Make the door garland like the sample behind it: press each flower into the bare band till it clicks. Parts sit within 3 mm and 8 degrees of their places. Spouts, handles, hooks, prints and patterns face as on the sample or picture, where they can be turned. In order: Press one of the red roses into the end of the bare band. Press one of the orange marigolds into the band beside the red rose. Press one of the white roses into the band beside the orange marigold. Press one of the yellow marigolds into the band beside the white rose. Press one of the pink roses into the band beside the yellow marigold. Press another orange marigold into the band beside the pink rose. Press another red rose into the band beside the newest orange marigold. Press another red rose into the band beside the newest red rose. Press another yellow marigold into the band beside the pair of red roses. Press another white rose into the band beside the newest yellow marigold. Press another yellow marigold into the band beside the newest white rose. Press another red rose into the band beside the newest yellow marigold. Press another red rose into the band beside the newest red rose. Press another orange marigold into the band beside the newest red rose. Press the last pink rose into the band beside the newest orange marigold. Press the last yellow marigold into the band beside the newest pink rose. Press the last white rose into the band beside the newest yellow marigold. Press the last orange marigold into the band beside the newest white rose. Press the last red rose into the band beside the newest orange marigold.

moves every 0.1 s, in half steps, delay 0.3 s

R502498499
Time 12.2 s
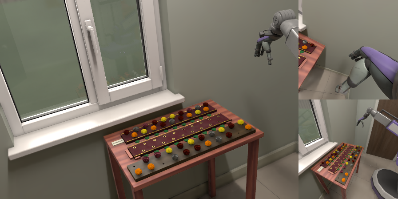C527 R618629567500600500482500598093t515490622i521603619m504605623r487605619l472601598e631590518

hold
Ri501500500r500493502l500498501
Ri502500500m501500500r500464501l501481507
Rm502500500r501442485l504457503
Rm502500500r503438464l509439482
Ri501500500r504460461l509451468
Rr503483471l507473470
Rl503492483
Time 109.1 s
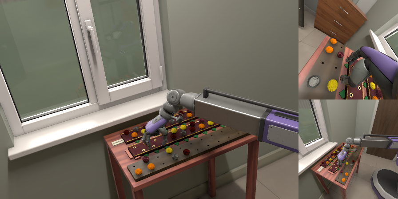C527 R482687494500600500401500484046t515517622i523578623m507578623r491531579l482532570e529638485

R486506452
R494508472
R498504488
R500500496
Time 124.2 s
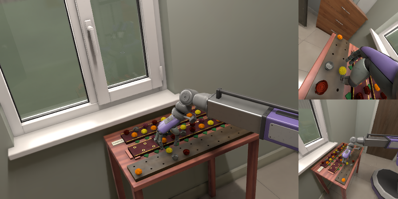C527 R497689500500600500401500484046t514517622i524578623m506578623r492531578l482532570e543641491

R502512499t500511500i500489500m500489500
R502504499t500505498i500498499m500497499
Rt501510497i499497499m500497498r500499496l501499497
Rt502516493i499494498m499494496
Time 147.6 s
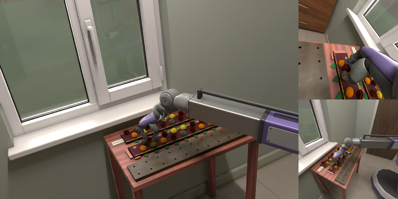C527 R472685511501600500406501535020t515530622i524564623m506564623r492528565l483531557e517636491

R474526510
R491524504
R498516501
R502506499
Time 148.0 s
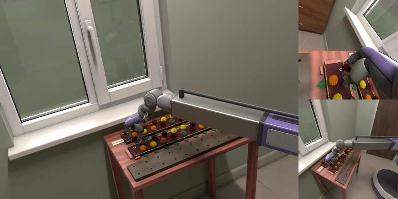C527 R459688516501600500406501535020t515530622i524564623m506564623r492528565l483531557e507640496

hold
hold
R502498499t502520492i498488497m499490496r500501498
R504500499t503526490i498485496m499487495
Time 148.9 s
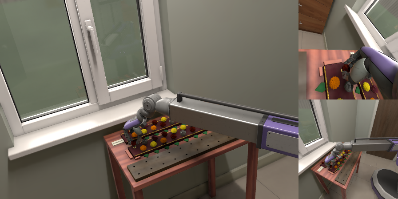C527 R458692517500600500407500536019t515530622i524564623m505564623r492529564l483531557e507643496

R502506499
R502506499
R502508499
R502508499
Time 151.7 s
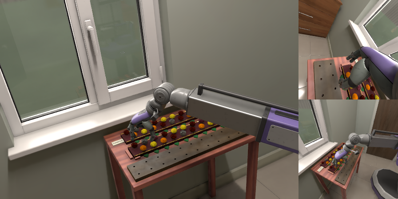C527 R472668487500600500407500536064t515508622i524587623m506587623r492531578l482532570e521622469

hold
hold
hold
hold
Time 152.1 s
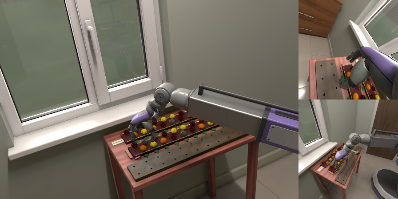C527 R471668487500600500407500536064t515508622i524587623m506587623r492531578l482532570e521622468

hold
hold
hold
hold
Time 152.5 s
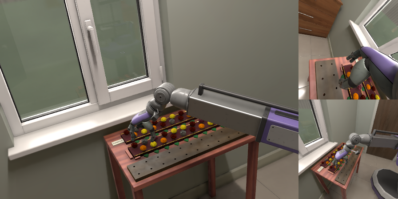C527 R471668487500600500407500536064t515508622i524587623m506587623r492531578l482532570e521622469

done
